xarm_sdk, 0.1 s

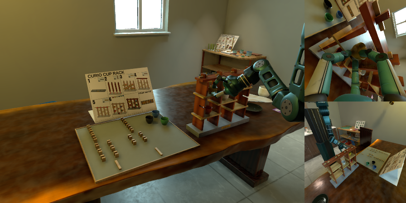R 428 -191 250, 80 -32 -51, -8 -90 43, 24, tips 0 -20 153, 18 10 152, -17 10 152. Base. Camera 56 771 605, 58 -71 -39, -77 -64 2
arm.set_servo_cartesian([428.0, -191.2, 250.0, 139.7, -48.2, 27.1])
arm.set_gripper_position(136)
arm.move_thumb(0.0, -20.0, 152.5)
arm.move_index(17.9, 10.3, 152.1)
arm.move_middle(-17.2, 9.9, 152.3)
base.move(0.0, 0.0, 0.0)

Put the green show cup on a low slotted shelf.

arm.set_servo_cartesian([425.9, -191.0, 252.4, 130.8, -52.8, 34.0])
arm.set_gripper_position(134)
arm.move_thumb(0.0, -19.9, 152.6)
arm.move_index(17.7, 10.5, 152.0)
arm.move_middle(-18.0, 10.3, 152.7)
base.move(-0.1, 0.0, 0.0)
